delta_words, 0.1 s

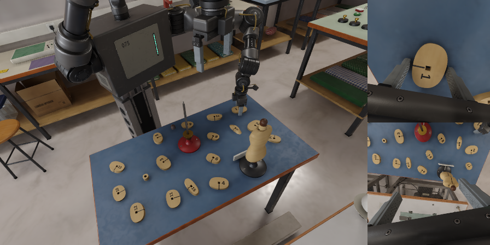R 58 276 526, 0 100 0, 71 0 70, 110. L 241 797 871, 0 100 1, 0 1 -100, 70. Base. Camera 809, -8 71 70, 99 11 0

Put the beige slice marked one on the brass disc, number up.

R right 0 tipaway 0 L right 0 close 16
